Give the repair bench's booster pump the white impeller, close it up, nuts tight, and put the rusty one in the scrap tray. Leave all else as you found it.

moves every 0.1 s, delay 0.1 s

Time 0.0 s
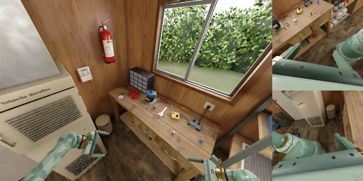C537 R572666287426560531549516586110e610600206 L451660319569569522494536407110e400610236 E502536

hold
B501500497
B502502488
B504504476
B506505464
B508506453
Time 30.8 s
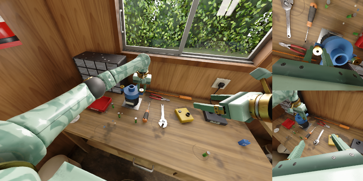C542 R567569312466562571590500544091e634560226 L509608372500600501400500498029e457560322 E517541

L500499499500438500500
L500499499499437500500
L500499499499442500510
L500499499500466500500
L499499500500495500500
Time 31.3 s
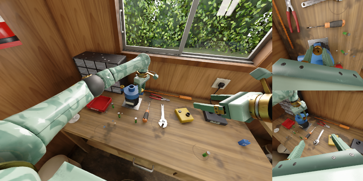C542 R567569312466562571590500544091e634560226 L509608372500600500452500412039e456558323 E517541

L499500500500527500500
L500500500500550500500
L500500499500561500500
L500499499500562500500
L500500499500562500500
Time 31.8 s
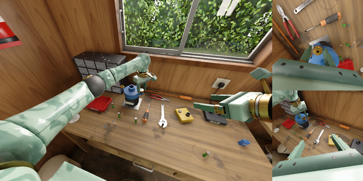C542 R567569312466562571590500544091e634560226 L509608372500600500408500461039e457559322 E517541

L500500500500562500500
L500500500500562500500
L500499500500563499500
L499499499500562499500
L499499499501562500500
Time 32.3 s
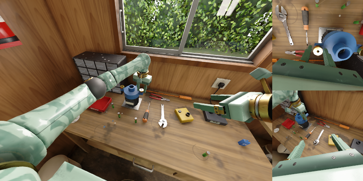C542 R567569312466562571590500544091e634560226 L509608372500600500432501574039e458562321 E517541

L500500500501562500500
L500500500500562500500
L500500499500563500500
L500499499500563500500
L500499499500563499500
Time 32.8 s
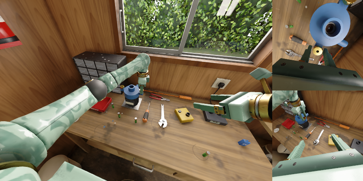C542 R567569312466562571590500544091e634560226 L509608372500600500527500596039e459563321 E517541

L500499500500562499500
L500500500501562500500
L500500500501562500500
L499500499500563500500
L499499500500563500500
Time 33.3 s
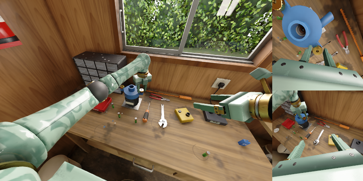C542 R567569312466562571590500544091e634560226 L509608372500600500598500518039e460565320 E517541

L500499500500562499500
L500500499500562499500
L500500499500563500500
L500499500501559500500
L500499500500537499500
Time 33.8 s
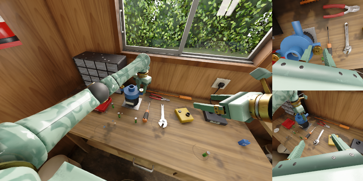C542 R567569312466562571590500544091e634560226 L509608372499600500560500420039e461566320 E517541

L500500500500515499500
hold
hold
L500499499500496500481
L499499499500489500500
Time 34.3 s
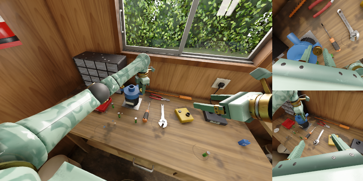C542 R567569312466562571590500544091e634560226 L509608372500600500540500408037e461566320 E517541

L500499499500470500500
L500499499500451501500
L500499499500440501500
L500499499500437500490
L500499498500438500500e496496503
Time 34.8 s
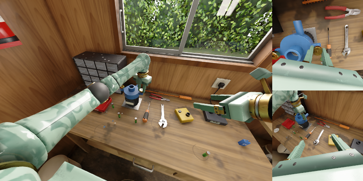C542 R567569312466562571590500544091e634560225 L509608372500600500591500458028e460565320 E517541

L500499498499437500500
L500499498499438500500
L500499498499437501500
L500499498499437500500
L501499499499438500500
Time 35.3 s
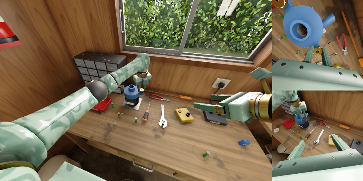C542 R567569312466562571590500544091e634560226 L509608372500600500577500564027e458563321 E517541

L501499499499438501500
L501499499500437500500
L501499499499438500500
L501499499499438500500
L501499499499437500500
